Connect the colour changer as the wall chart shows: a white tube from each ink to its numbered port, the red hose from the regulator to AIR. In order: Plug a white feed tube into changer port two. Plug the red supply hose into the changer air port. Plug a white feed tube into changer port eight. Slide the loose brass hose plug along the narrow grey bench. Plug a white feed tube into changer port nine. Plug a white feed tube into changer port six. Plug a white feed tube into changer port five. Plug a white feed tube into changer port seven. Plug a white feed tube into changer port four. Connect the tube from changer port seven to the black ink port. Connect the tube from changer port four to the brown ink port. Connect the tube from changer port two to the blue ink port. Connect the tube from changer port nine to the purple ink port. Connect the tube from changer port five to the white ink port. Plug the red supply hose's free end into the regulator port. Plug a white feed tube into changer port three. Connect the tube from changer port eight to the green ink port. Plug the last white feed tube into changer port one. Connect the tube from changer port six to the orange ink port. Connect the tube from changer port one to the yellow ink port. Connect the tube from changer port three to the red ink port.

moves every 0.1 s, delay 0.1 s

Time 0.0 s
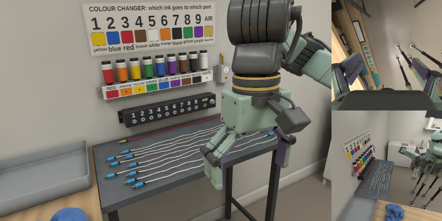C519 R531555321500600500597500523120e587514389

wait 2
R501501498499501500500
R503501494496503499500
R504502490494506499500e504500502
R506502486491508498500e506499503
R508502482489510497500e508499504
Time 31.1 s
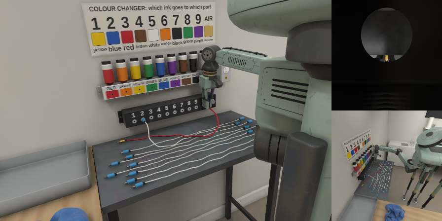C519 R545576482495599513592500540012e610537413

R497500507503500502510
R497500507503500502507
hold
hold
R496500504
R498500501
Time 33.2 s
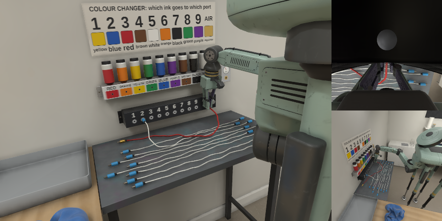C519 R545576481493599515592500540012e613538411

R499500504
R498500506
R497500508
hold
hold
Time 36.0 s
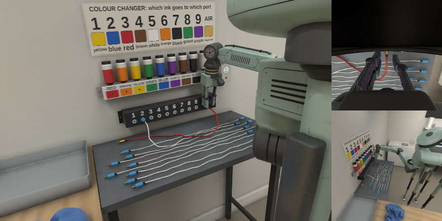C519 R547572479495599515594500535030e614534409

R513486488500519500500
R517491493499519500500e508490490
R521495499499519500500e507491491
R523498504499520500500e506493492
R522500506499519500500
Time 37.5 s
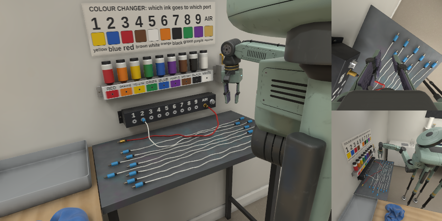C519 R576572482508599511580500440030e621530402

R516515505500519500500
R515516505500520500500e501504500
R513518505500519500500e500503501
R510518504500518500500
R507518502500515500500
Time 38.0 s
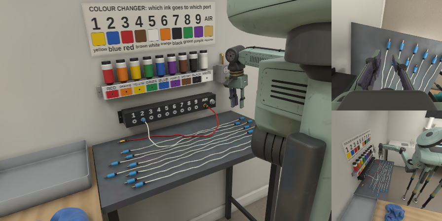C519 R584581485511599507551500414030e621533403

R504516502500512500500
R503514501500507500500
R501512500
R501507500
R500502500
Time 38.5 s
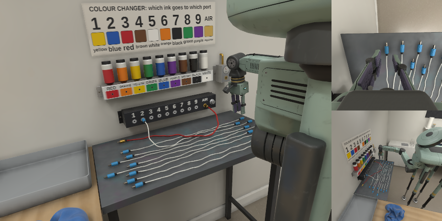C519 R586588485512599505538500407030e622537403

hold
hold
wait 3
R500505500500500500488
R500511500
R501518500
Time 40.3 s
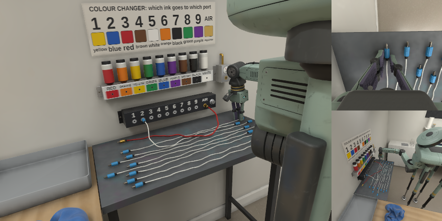C519 R586598485512599506538501408013e623541403

hold
hold
hold
hold
R500495499
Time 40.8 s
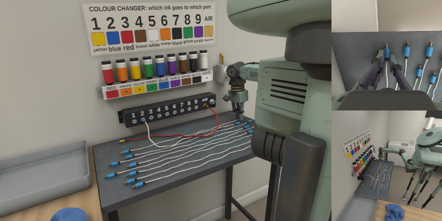C519 R586598485512599506538501408012e623541403

R499487499499499500500
R498475499500495500500
R497467499500490500500
R495465497500485500500e499481496
R492466495500482500500
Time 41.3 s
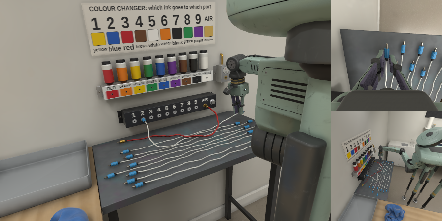C519 R585585485511599507550500414012e622536402

R487469491500480499500
R482473488500480499500
R478479485500480500500
R475485482500480500500e501492496
R473490480500481500500
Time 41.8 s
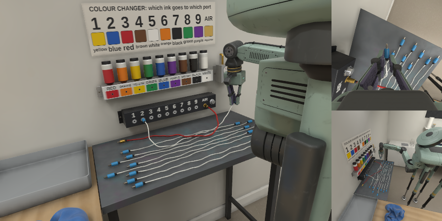C519 R575573478509599511578500437012e623530400

R472493480499481500500
R472495481499481500500
R469496482500480500500e498499502
R468496483500480500500e496499504
R468497484500480500500e494499506
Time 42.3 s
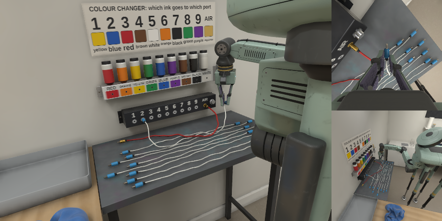C519 R561570469506599514593500464012e623529400

R467498485500480501500e493500507
R467498487500480501500
R467499488500480500500
R466500490500480500500
R466502491500481500500
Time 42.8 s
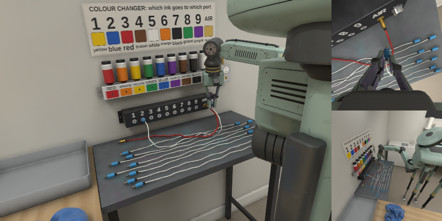C519 R542569462500599515600500504012e617530406

R466504494500480500500
R470509501500481500500e485506514
R476514508500482501500e486508513
R483515513500486501500
R490514515500490501500
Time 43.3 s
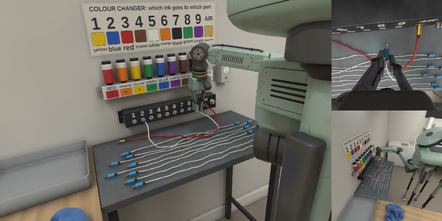C519 R528574463495599514594500535012e609533413

R494509514501494500500
R496504511501498500500
R497501505
hold
hold
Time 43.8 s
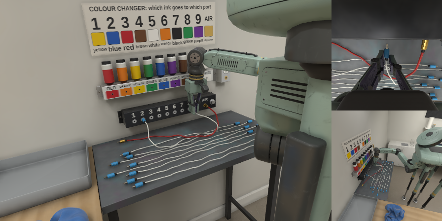C519 R526576468494599514592500540012e607536415

hold
hold
hold
hold
hold
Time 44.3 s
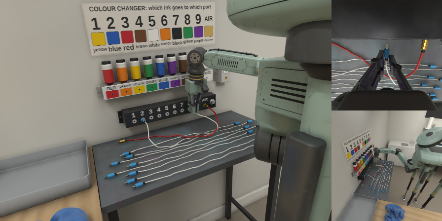C519 R526576467494599514592500540012e607536415

R499500503
R498500505
R497500506
R497500506
R497500506
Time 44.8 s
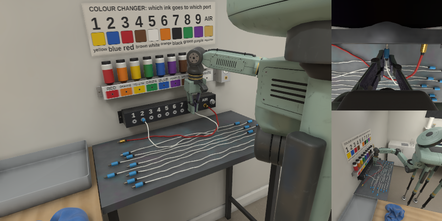C519 R525576470494599514592500540012e605536416

R498500506
hold
R499500503
hold
hold
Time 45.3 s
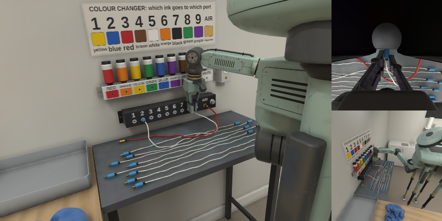C519 R525576471494599514592500540012e604536417

R498500504501500501500
R497500507
R497500508
R496500509
hold
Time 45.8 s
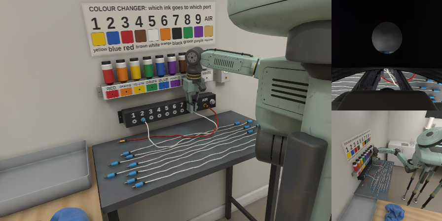C519 R524576473494599513592500540012e603536418

R498500505
hold
hold
R499500502e503496497
R501500499
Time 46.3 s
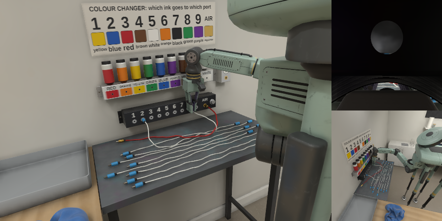C519 R524576473494599513592500540012e603536418

R501500498
R501500498501500500500
hold
hold
R501499499500500500513
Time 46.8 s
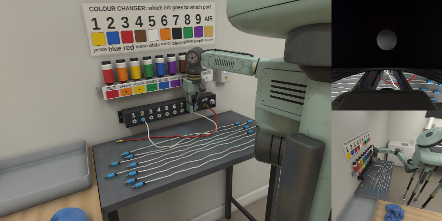C519 R524576472493599515592500540012e604535417

hold
hold
hold
hold
hold
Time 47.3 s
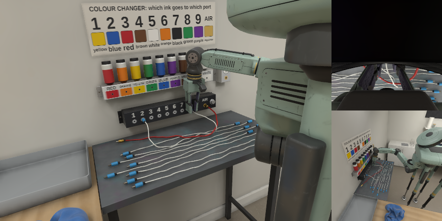C519 R524576472493599515592500540025e604535417

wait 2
R501495496500500500505
R503490491500501500500
R508484481500506501500
R512482472501511502500
R508482463502516504500e522489482
R500486460502518505500e517488484
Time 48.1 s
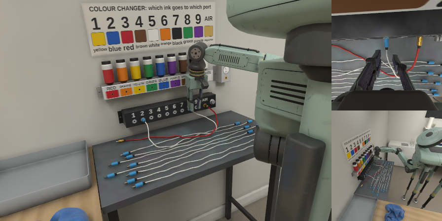C519 R528569463493598517595502530030e611532411

R486490461502519504500e505486492
R474495465502520504500e493484500
R465498469503520504500
R462499471503520504500
R462499474504519504500
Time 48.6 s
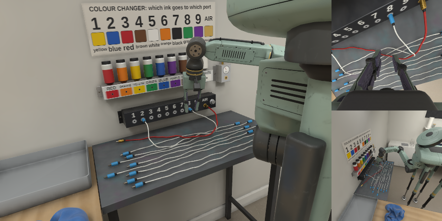C519 R519566446493597525600508499030e609525410

R461500475504519503500e464485515
R462501477504519503500e459492518
R460501478504520503500
R459502482504520503500
R457502486505519502500e443497516
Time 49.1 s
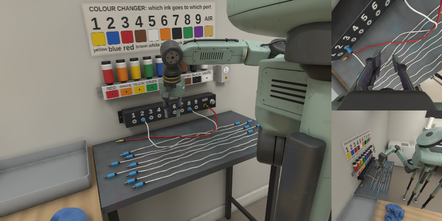C519 R497566433499594535592515463030e584515419

R456504490505519502500e439502514
R456506495505519502500
R456506499505520501500
R457506501505519501500
R456507503506519501500
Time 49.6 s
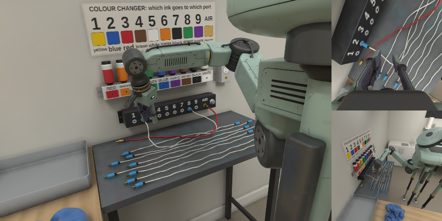C519 R474568430511590541573521435030e553515423

R455507504506519500500e440501490
R456507504505519500500e440504487
R456508505505520500500e440504482
R459512508506519499500e444509480
R461516511506519499500e445517479
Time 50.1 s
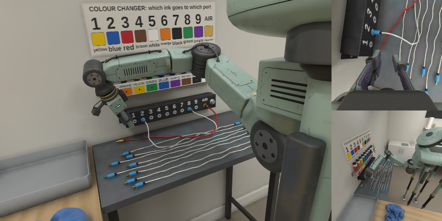C519 R453572432525587543549526417030e527516418

R470522515505518499500e454525483
R478527519504518499500e461528484
R488528521504515499500
R495525518504511499500
R499518514502506500500
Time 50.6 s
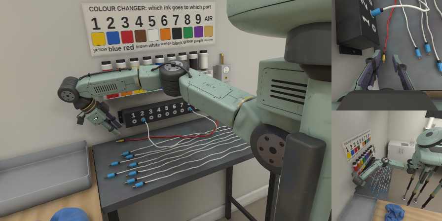C519 R439584440543582538519533408030e501530407

R500513510
hold
R501503502
hold
hold
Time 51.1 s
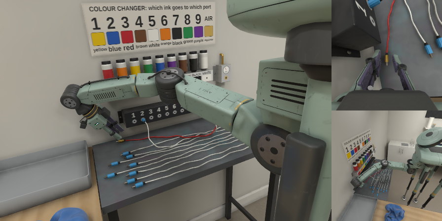C519 R439589443544582538516534407030e501533408

hold
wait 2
R501505502500501499488
R502510505500502499500
R503516506500502500500
R503518507500502501500
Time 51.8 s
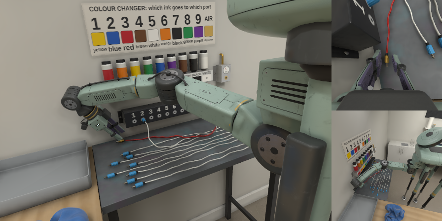C519 R439591444545581537515534407025e500534408

R503516506500502500500
R502511504
R501505502
hold
hold
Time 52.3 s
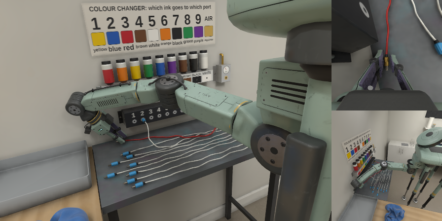C519 R440597447546581536512534407018e500538409

R501503501500500500491
hold
hold
hold
hold
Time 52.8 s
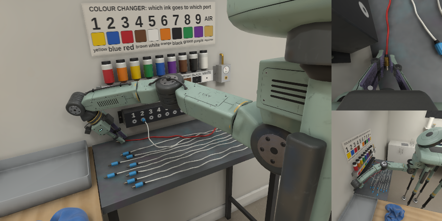C519 R440597447546581536512534407012e501538409

R500502501500500500496
hold
hold
hold
Re500494498
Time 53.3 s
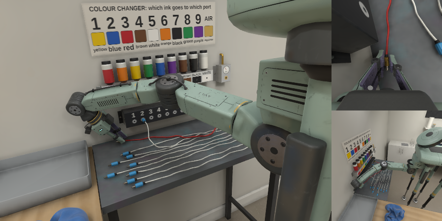C519 R440597447546581536512534407012e501538409

hold
Re499490496
R500501499e499488495
R500497496500499500500e499487496
R500494491500497500500e503485498
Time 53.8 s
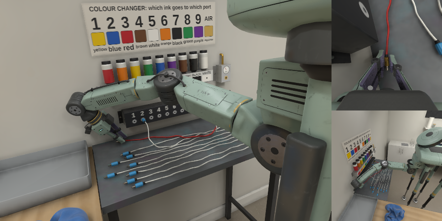C519 R440597446546581536513534407012e500533407

R502492483500492500500e508473498
R506494477500488500500e510455490
R510497474500487500500e511449485
R511498474500487500500e511454484
R509500477499489500500e509467487
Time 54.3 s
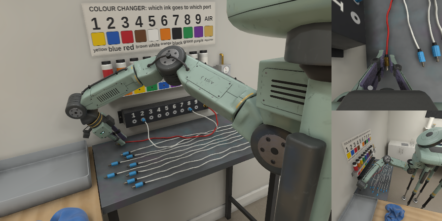C519 R444595435537581546531535412012e505513402

R506503483498492500500e506480491
R503505490499495499500e502491494
R501506496499498499500e499498497
R500504499
hold
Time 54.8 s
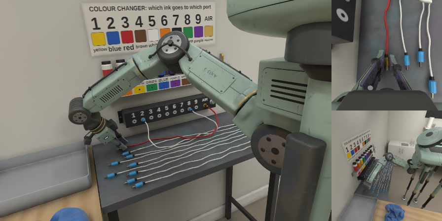C519 R445597430534581547539533414012e506507399

hold
hold
hold
R500500500500500500512
hold
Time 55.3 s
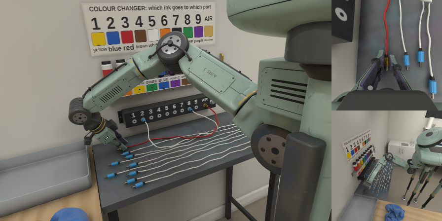C519 R445597430534581547538533414013e506508399

hold
hold
hold
hold
hold
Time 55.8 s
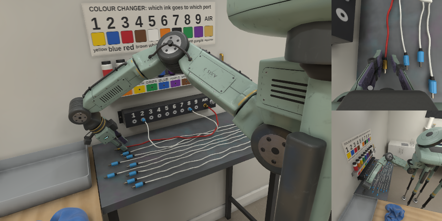C519 R445597430534581547538533414023e506508399

hold
hold
R498496497500500500506
R495490493e501499500
R491478487499500501500e502499501
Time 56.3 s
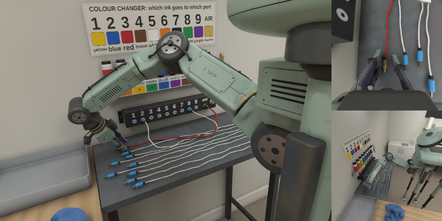C519 R445596429534581547539533414027e506507399

R489468481498500502500e504498502
R488459477498500502500e505497501
R493456478497500501500e506497503
R510459487496500501500e520496514
R530468500496500501500e536495524
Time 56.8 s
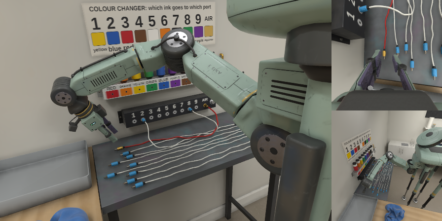C519 R440577419531584544538531413030e508506400

R545480512496500501500e549496529
R551491517496500501500e554497528
R553498520496500501500e556503528
R553499520496500501500e557515530
R553499521496501501500e557519526
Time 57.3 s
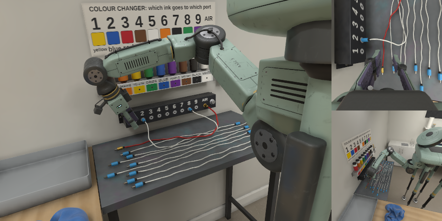C519 R464570426528588538538527411030e532504413

R554499521496501501500
R554499521496500501500
R553499520496500501500
R552499520496500501500e555501497
R552498521496500501500e554502493
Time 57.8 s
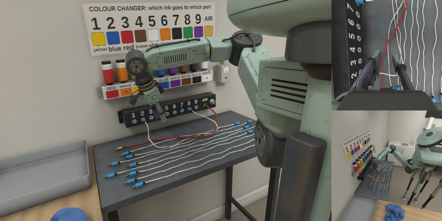C519 R494569437525592532537521410030e569510420

R553498521496500501500e553504490
R552498520496501501500e550507489
R553499520496501501500e549508486
R551498520496500501500e545509485
R552499520496500501500e543510483
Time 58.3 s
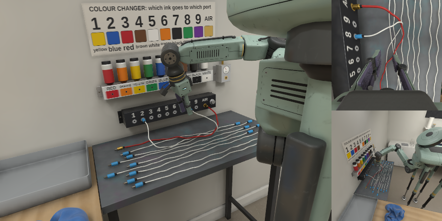C519 R521568447522594525536516408030e596513413

R553498521496500501500e541510481
R552498520496500501500e537511481
R552498520496501501500e533511481
R552498521496501501500e530511481
R552499521497500502500e526507480
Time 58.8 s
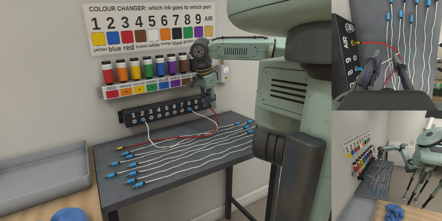C519 R546567457519596519535511407030e612518405

R551498520497500502500e522501479
R553498520497501501500e519502481
R552498520496501501500e515506486
R552500521496500502500e514510489
R550507520497500502500e512511492
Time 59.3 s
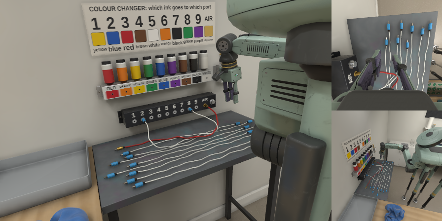C519 R576566468515598511535505406030e625522394

R546517518497501501500e510514495
R536532514497501501500e509519498
R522541509497500501500e507522501
R511541504498500501500e506521501
R504534501498500500500e504517501
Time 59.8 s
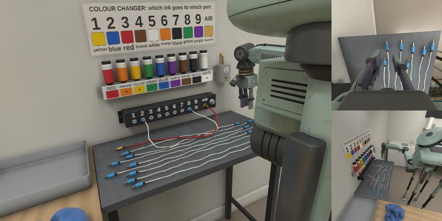C519 R592581474512599505534501406030e629532393

R500524499e502513502
R499515500500500500500e502508500
R499507500e501504500
Re500500500
hold
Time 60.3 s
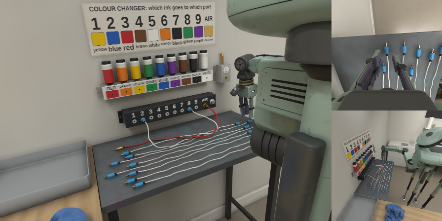C519 R592589474512599504534500406030e630536394

hold
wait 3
R501505500500499500488
R501512500
R501518500500498500500
R500519500
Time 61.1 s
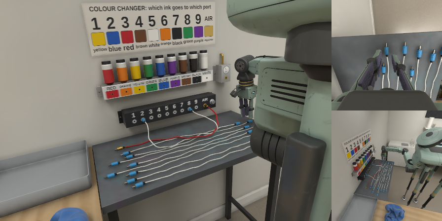C519 R592591474512599504535500406022e630537394

R500517499500499500500
R500511500
R501505500
R500502500
R500502500500500500482
